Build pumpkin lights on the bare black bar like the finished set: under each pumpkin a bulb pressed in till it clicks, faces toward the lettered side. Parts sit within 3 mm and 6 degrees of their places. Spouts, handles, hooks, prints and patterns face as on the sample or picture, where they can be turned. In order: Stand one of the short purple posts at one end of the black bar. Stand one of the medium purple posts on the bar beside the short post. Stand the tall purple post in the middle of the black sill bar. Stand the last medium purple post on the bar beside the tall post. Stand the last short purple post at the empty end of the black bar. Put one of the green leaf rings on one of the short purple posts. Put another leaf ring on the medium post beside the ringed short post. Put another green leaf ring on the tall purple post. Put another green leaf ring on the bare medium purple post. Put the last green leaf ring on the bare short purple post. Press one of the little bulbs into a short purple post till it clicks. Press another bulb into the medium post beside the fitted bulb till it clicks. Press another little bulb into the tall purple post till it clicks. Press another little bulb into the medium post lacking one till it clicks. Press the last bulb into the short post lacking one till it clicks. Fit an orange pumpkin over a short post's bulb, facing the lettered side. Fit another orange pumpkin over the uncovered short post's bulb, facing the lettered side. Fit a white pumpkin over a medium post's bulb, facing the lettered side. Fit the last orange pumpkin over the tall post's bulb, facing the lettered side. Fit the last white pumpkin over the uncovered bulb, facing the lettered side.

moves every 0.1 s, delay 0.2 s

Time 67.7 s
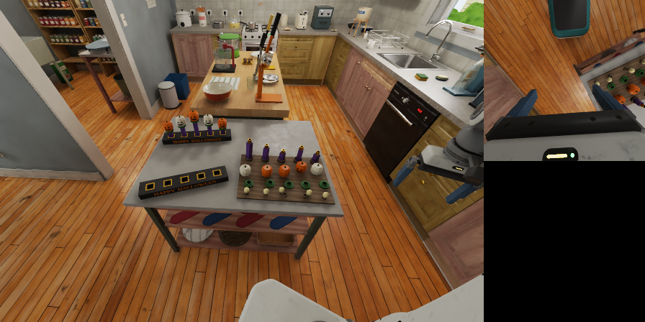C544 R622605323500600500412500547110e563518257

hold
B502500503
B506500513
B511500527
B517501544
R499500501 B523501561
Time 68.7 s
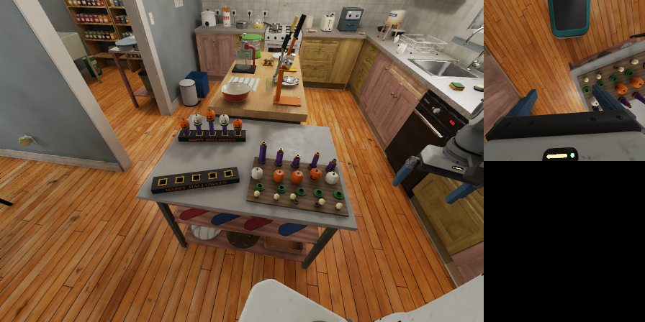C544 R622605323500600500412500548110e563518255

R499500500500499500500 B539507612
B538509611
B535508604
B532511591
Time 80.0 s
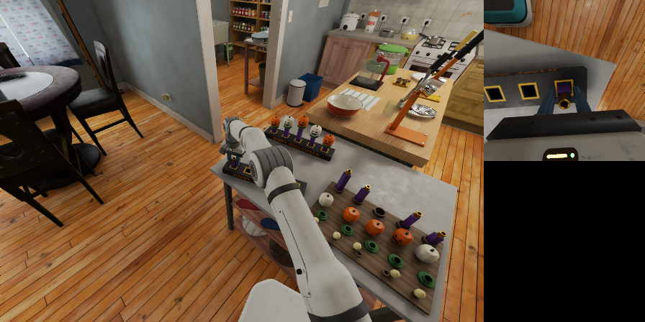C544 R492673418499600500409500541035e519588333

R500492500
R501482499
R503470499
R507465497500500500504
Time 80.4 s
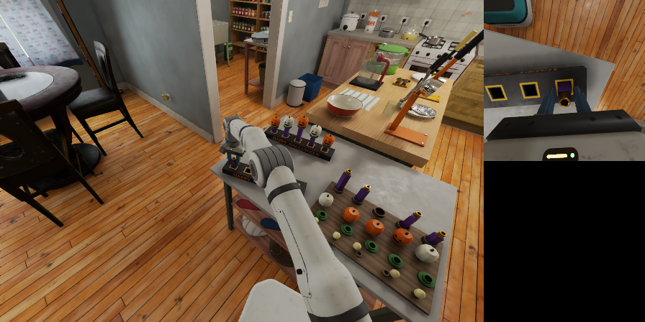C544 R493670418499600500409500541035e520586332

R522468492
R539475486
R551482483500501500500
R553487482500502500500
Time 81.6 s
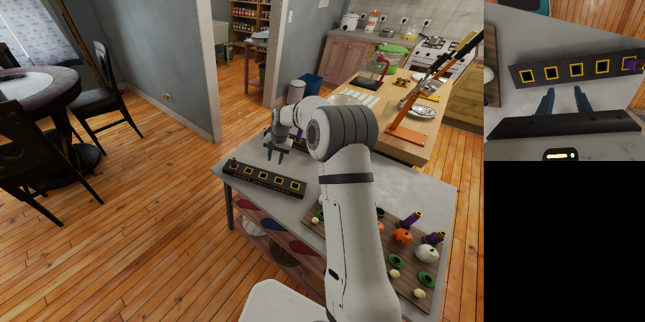C544 R545651399499600500411499546039e547549316

R555495481500501499500
R555494481500502499500
R554495481
R554494481500502500500
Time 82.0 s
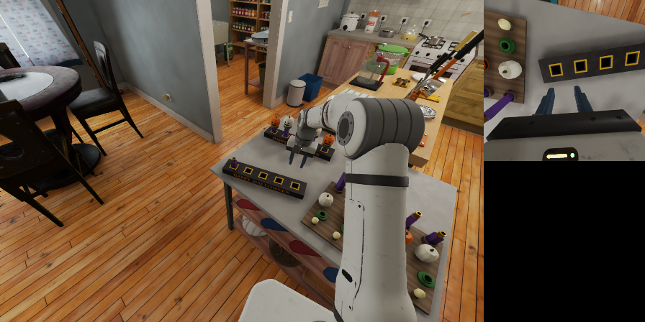C544 R568649391500600500412500548039e557544311

R554495481500502500500
R555495481
R555495481500502499500
R555495481
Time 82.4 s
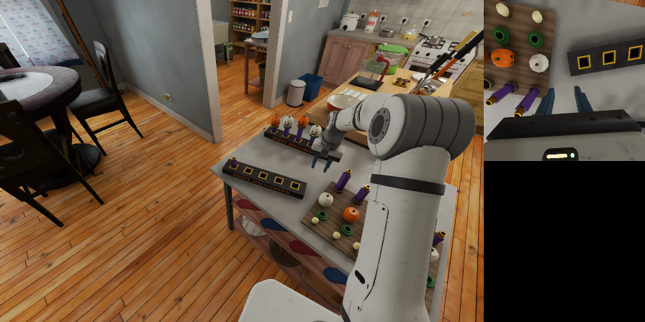C544 R590647383499600501413499550039e568541306

R554496480500502499500
R554497480
R554499481500502500500
R553502482
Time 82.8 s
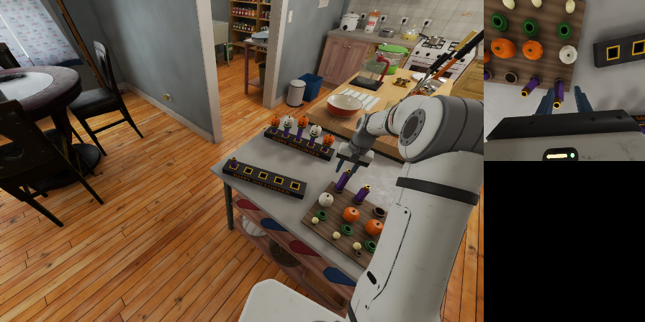C544 R612646374500600501414500552039e577540301

R546510484
R536518487
R521519493
R508516498
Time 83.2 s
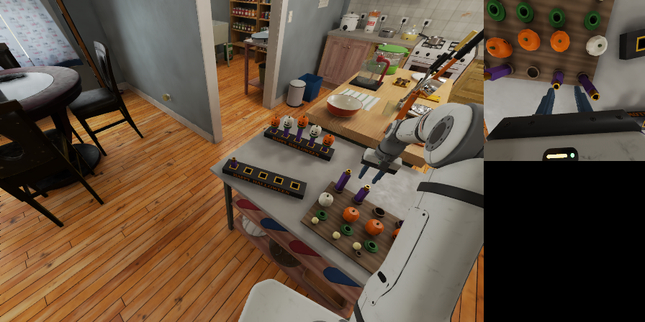C544 R631649368499600501415499553039e587544300

R500509500
hold
hold
hold
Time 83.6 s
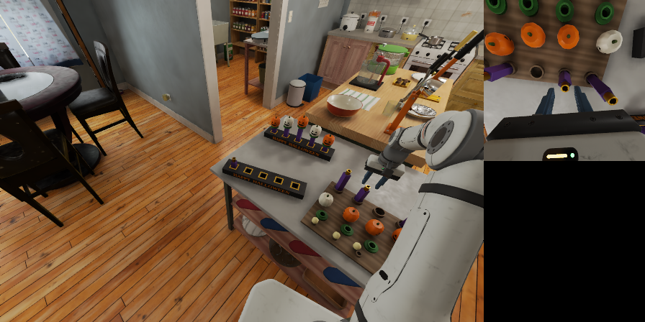C544 R633654367500600501415500553039e589546301

R499494500500493500500
R499489500500484500500
R499494500500474499500
R499504500500468499500
R499515500500465500500
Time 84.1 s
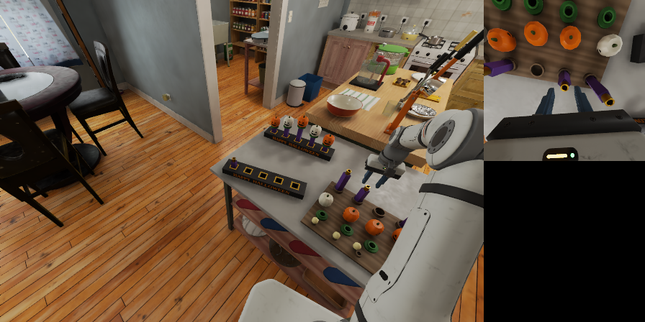C544 R633651367500600501408500540039e588545300

R499520500500466500500
R500523499500473500500
R500524500500482500500
R500522500500491500500
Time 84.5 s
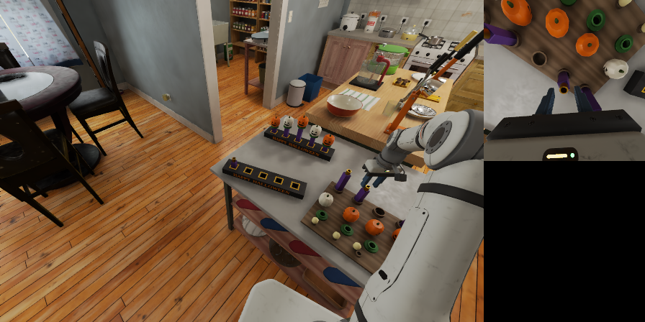C544 R632657367500600501400500494039e589548303

R500517500500497500462
R500509500
hold
hold
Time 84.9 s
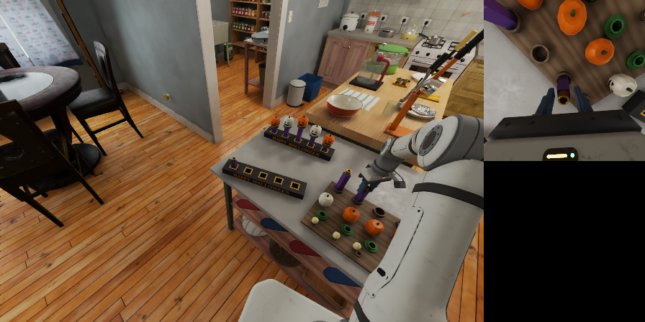C544 R632665367500600500402500482033e591551305

hold
hold
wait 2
R500492500
R499482500
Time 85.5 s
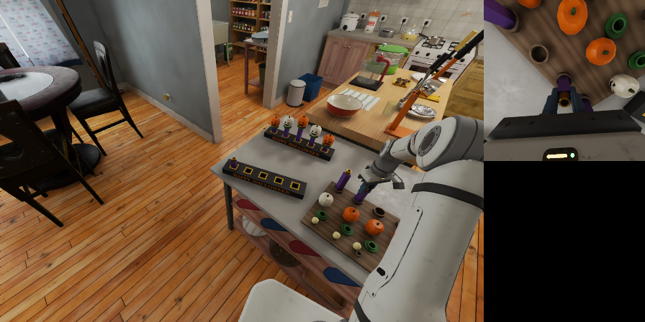C544 R632666367500600501402500482023e591551305

R499468500
R497457500
R493449502
R487447504
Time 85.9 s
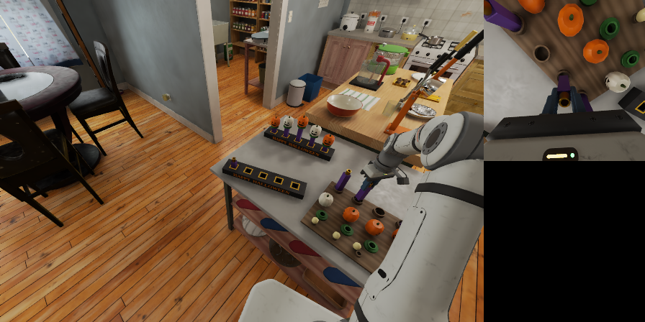C544 R632655367500600501402500482023e588546301

R479449507500501500500
R470455510500503500500
R460466513500505500500
R453477516500507500500
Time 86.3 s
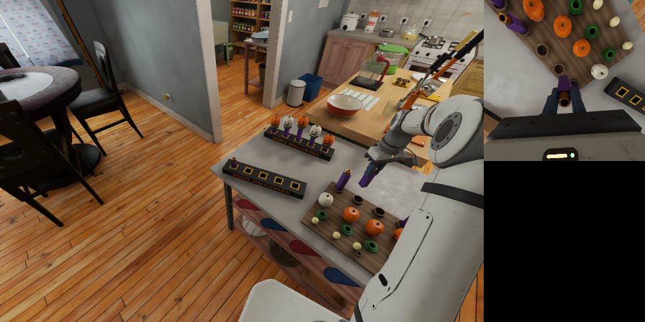C544 R624634370500600501401501484023e581538296

R449489517500508501500
R448497518500508501500
R447505518500508501500
R447508518500508500500
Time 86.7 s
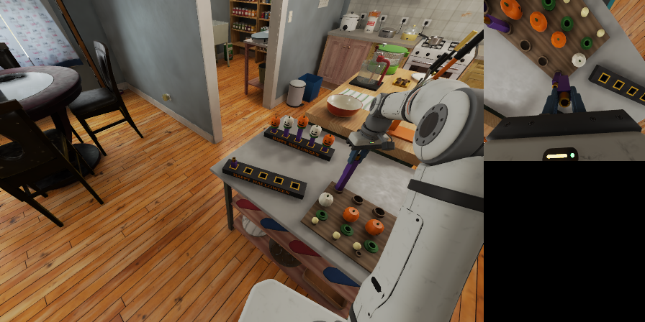C544 R604628377500600501400500494023e571535297

R447509518500509500500
R447508518500509500500
R447508518500508501500
R447508518500508501500
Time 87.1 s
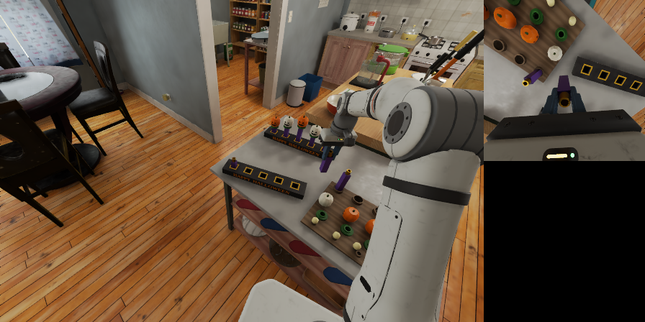C544 R582632385501600500400501507023e563536301

R447508518500508501500
R447509518501508500500
R447508518501508500500
R448508517500509500500
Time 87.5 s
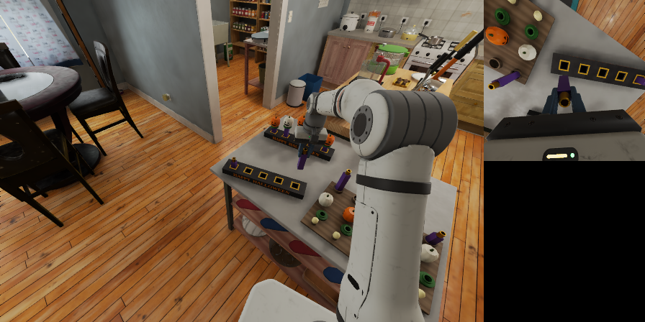C544 R561635392500600500402500518023e554540307

R448508517500509501500
R448509518500508501500
R447510518501508500500
R448512518501508500500
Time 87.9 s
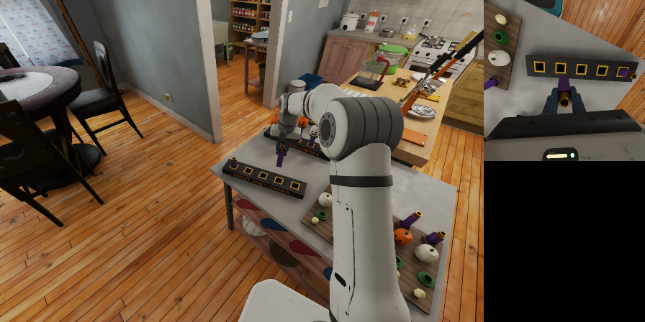C544 R537639401500600500405500531023e544546313

R449516517500507500500
R452520516500506501500
R461526513500504501500
R472530510
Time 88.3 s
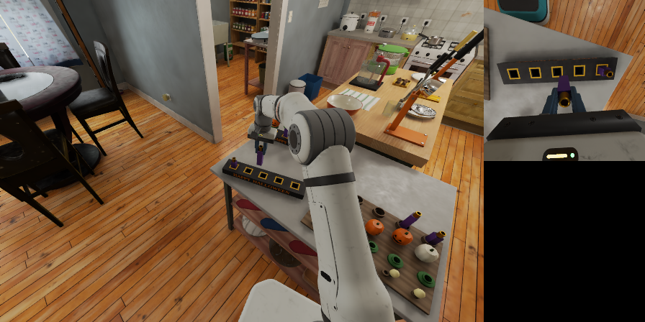C544 R518645407500600500408500540023e534556320

R485526505501501500500
R495519502
R499508500
R501503499
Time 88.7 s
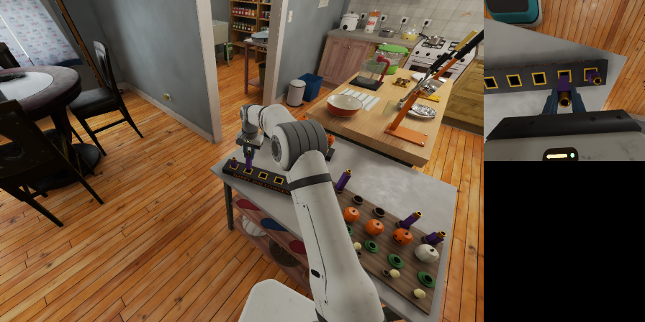C544 R511656410500600501409500542023e530564325

hold
hold
R500499500
hold
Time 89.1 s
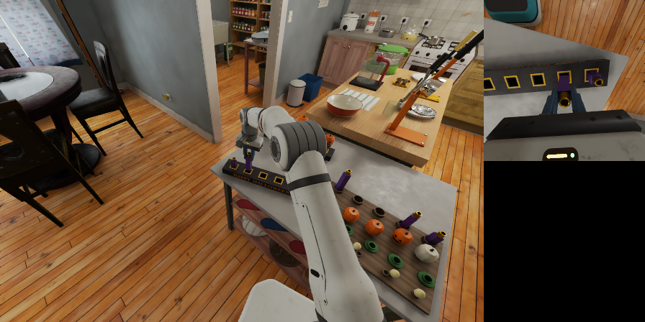C544 R511656410500600501409500542023e530564325

R500500500
R499506500
R499512500499500501500
R499518500
R500519500
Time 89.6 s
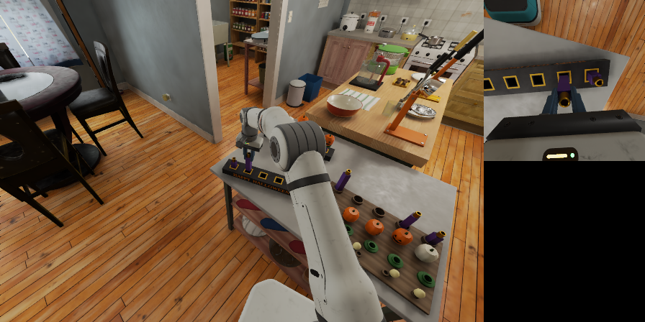C544 R511659410500600501409500542023e529566326

R500518499
R500517499
R500513500
hold
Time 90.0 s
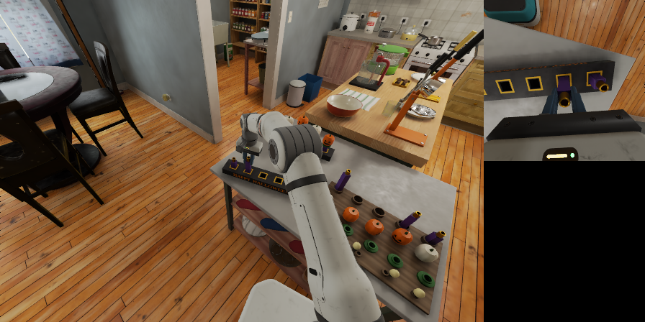C544 R511665410499600501409499542023e529568327

hold
R500504500500500500512
R500501500
R500500500
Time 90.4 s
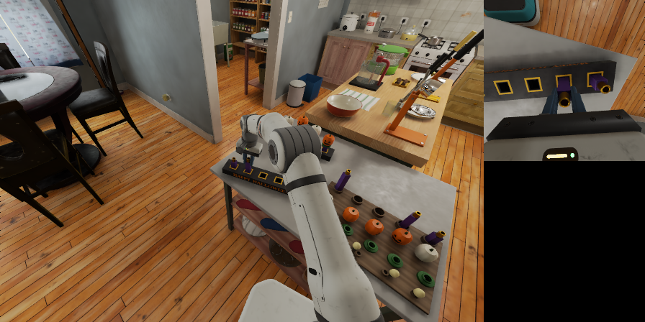C544 R511665410499600501409499542027e529568327

hold
hold
hold
hold
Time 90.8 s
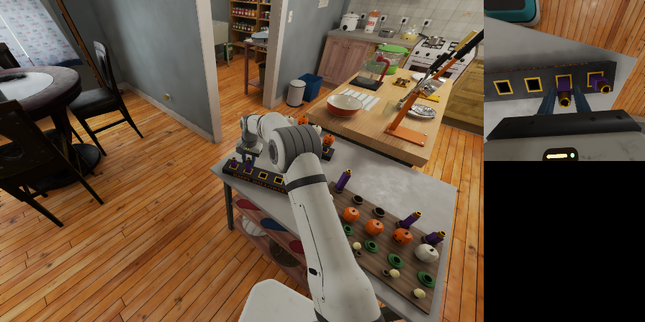C544 R511665410499600501409499542035e529568327

R500492499
R500482499
R501470499
R505464499500500500504
R520466495500499499500
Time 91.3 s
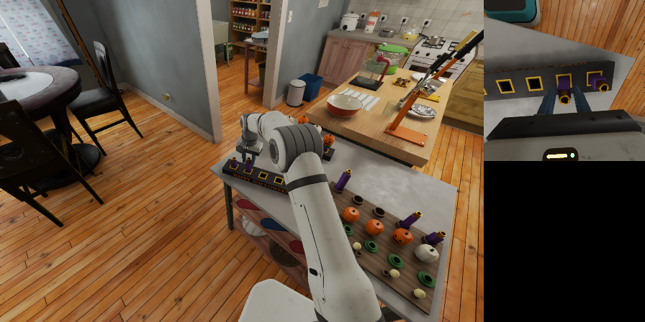C544 R511661410499600501409499542035e530565325

R535472491500497499500
R548480488500495500500
R552485487499494500500
R554490487499493500500
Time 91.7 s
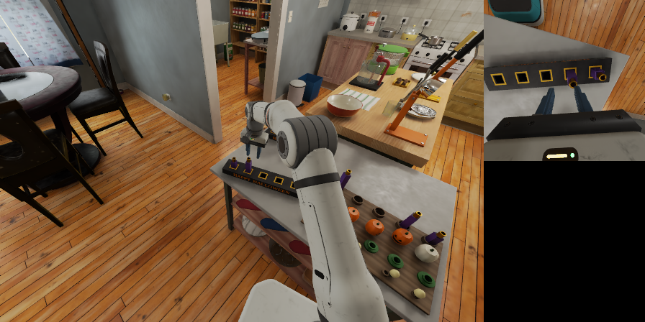C544 R523647407500600501408499538039e536556320

R554491487500492500500
R555493486500492500500
R556493486500493499500
R555494486500493499500
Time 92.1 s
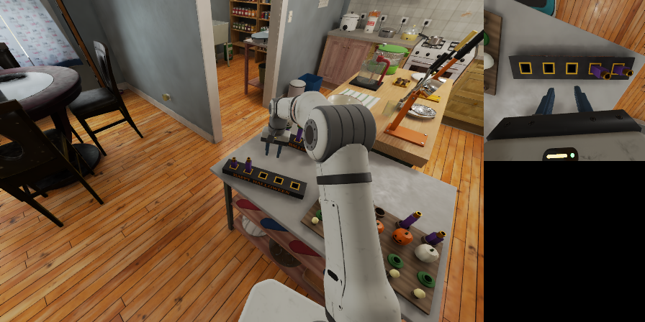C544 R545643401499600501404499528039e547548315

R555494486500492500500
R555494486500492500500
R555494487500493499500
R555494486499493499500
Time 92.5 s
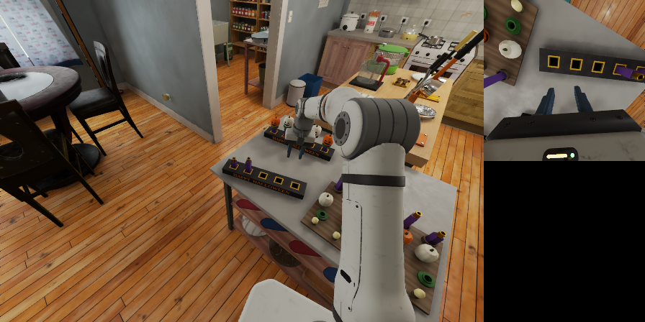C544 R565641396499600501402499519039e557544311

R555494486499492499500
R555494486500492500500
R554496487500493500500
R555498486500493500500
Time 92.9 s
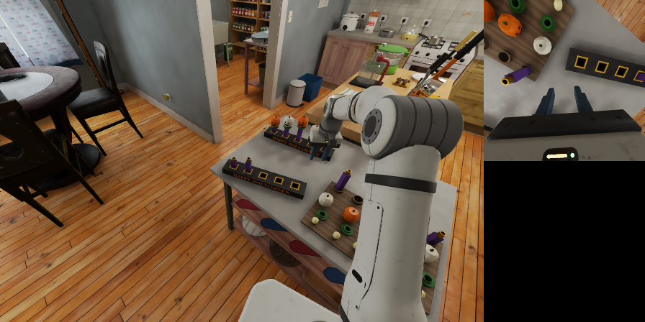C544 R587639390500600500400500508039e567542307

R554502487500493499500
R546510488
R534517491500498499500
R519519496
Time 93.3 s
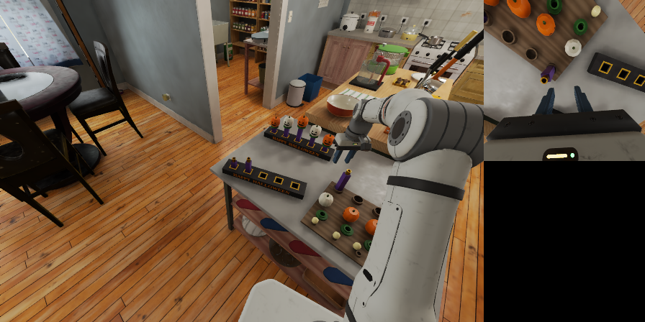C544 R609639384500600501400500498039e577544305

R507515499
R500509500
R499503500500500500500
hold
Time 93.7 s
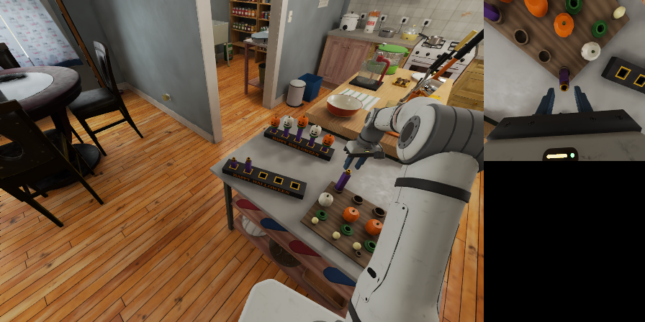C544 R616646382500600500400500497039e580547307

hold
hold
R500506500500501500500
R501513500500503500500
R500522500
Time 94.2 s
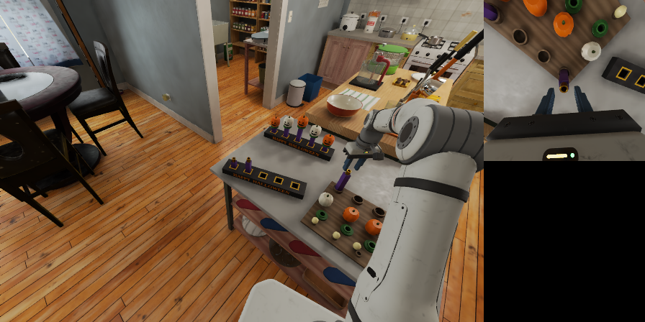C544 R616647383500600500400500498039e580547307

R500526500500502500500
R499523500
R500515500
R500507500
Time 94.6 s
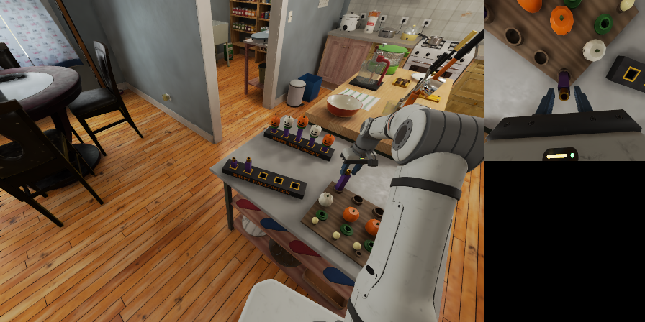C544 R616657383500600500400500501039e582551310

hold
R500500500
R500499500500500500461
hold
hold
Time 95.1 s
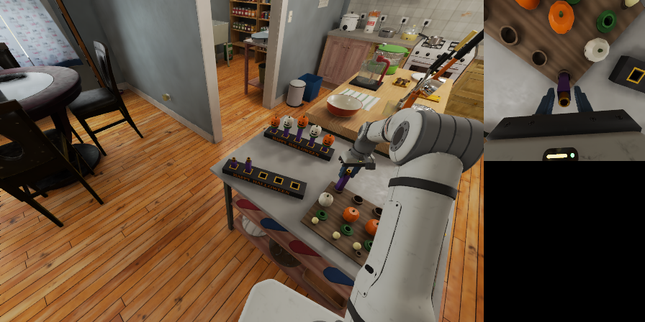C544 R616658383500600500400500501039e582551311

R500500499
hold
hold
R500500500
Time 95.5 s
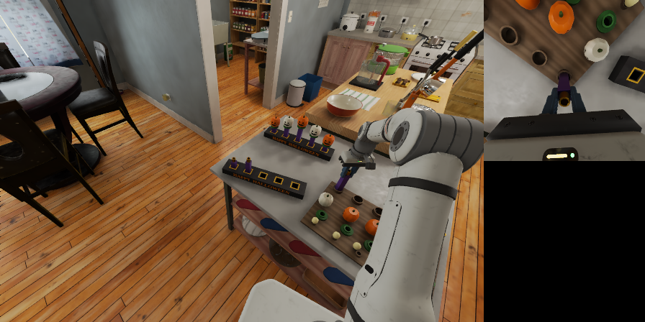C544 R616658383500600500400500501023e582551311

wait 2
R500493500
R498485500
R491475502
R480472503500501500500
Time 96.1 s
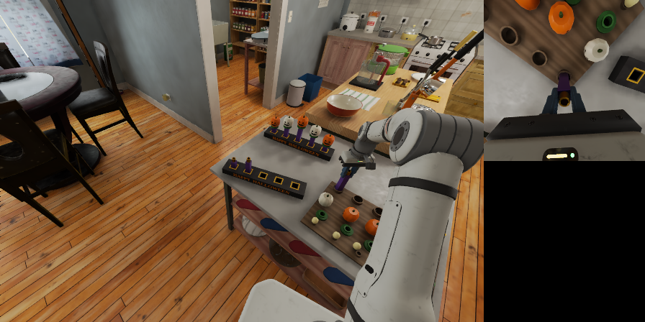C544 R616656383500600500400500501023e581550310

R465475507500503500500
R454482509500506500500
R447487511500508500500
R446490511500508501500
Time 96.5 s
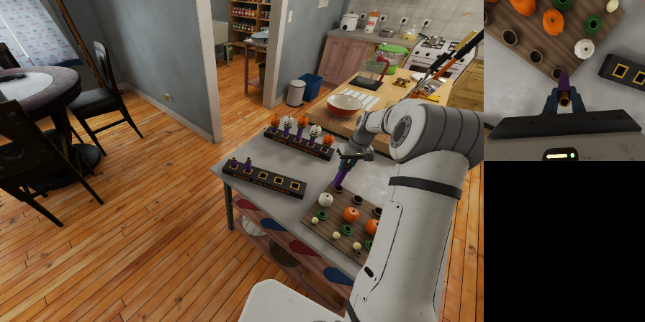C544 R604646386500600500400500505023e574545308

R446493511500508501500
R446495511500508500500
R445495511500508500500
R445494511500508501500
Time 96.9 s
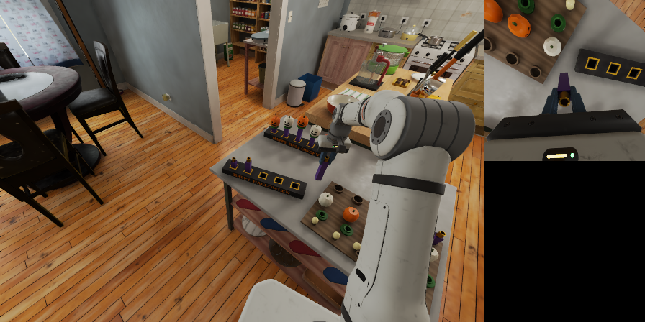C544 R585643390500600500401500515023e563543309

R446494511500508501500
R446496511500508500500
R446497511500508500500
R446497510500508500500
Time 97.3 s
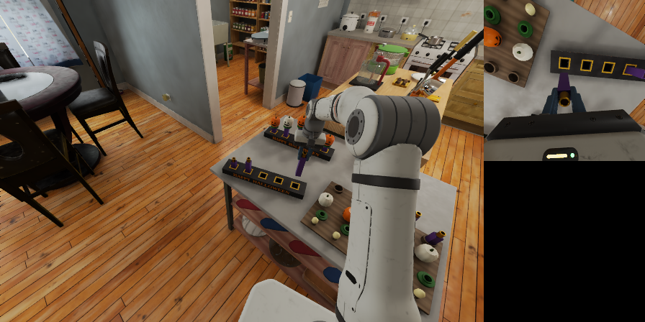C544 R562641395500600500404500527023e553544311

R446500510500508501500
R447503510500508501500
R455511510501506501500
R467517507501503500500
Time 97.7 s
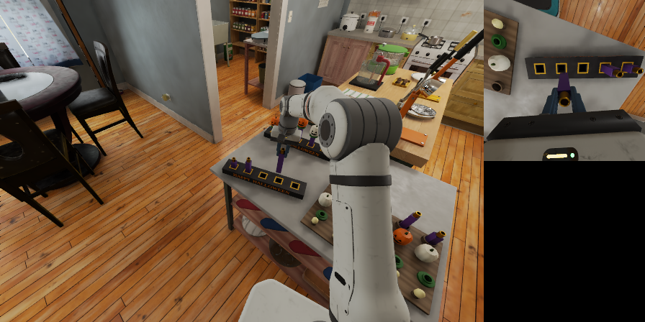C544 R540640399500600500407500537023e543547314

R483519503
R494515501
R500509500
hold
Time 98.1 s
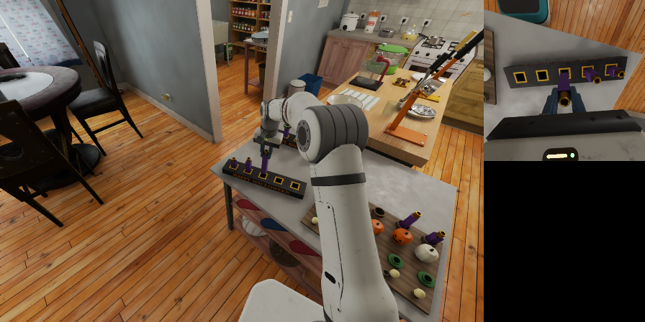C544 R529648402500600501409500541023e539551317

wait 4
R500499500
hold
hold
hold
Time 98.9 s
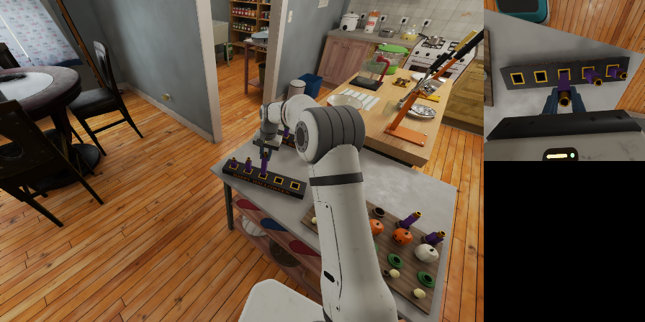C544 R529648402500600501409500541023e539551317

R500504500
R500509500
R500513500
R500514500
R500515500
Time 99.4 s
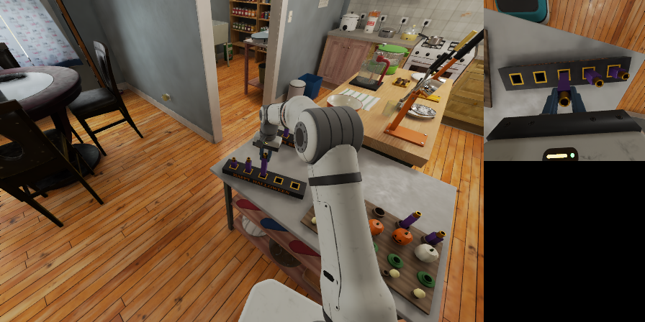C544 R529651402500600501409500541023e539553318

R501516500
R500516500
R500514500500500500500
R500510500
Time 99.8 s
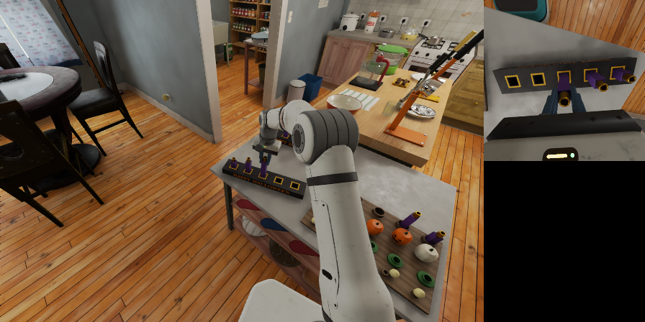C544 R529657402500600501409500541023e539555320

hold
hold
R500504500500500500512
R500501500
R500500500
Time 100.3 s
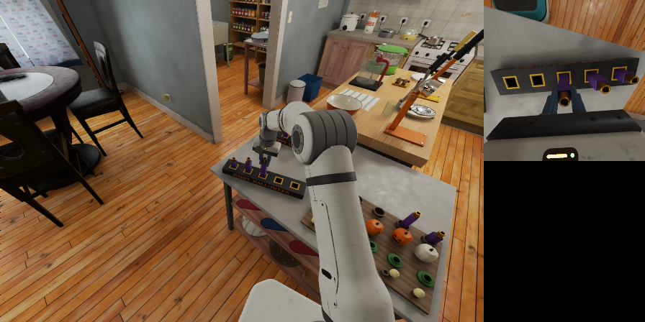C544 R529657402500600501409500541023e539555321

hold
hold
hold
hold
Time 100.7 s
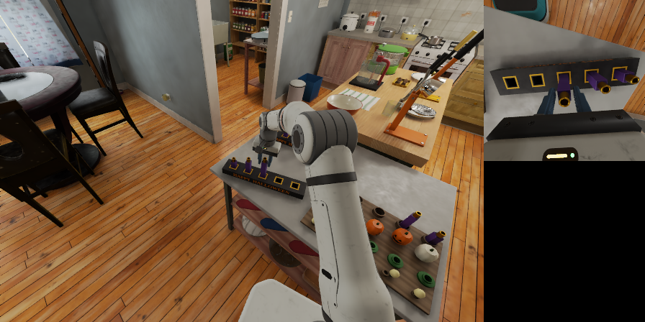C544 R529657402500600501409500541035e539555320

hold
R500491500
R501481500
R502470499
R506465496500500500504
R521469490500501500500
